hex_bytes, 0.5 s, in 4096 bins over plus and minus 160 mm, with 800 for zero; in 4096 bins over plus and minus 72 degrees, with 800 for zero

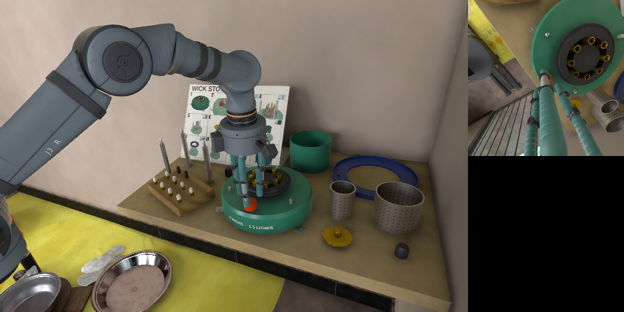R -7 412 575, -1 100 5, 23 -5 97, 42. Base. Camera 523, -5 46 88, 99 11 0

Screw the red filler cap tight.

7F88098218377FA78DAB6800800800
